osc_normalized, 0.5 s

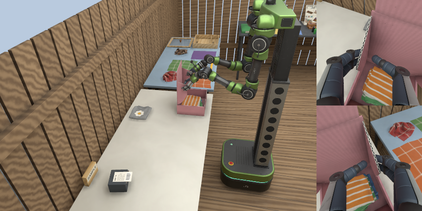R 605 -113 259, 70 -24 -67, -32 -95 0, 15, tips 0 -13 141, 12 17 144, -12 21 145. L 605 114 259, 70 23 -67, 31 -95 0, 20, tips 0 15 141, 12 -21 145, -12 -24 145. Base. Camera 306 1863 1299, 24 -79 -56, -97 -24 -7

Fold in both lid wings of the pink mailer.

[-0.033, 0.071, 0.003, 0.003, -0.003, 0.162, 0.94, 0.000, 0.026, -0.003, 0.000, -0.028, -0.007, 0.000, -0.025, -0.006, -0.037, -0.071, 0.003, -0.005, -0.005, -0.164, 0.83, 0.000, -0.029, -0.005, 0.000, 0.031, -0.002, 0.000, 0.025, -0.003, 0.000, 0.000, 0.000]
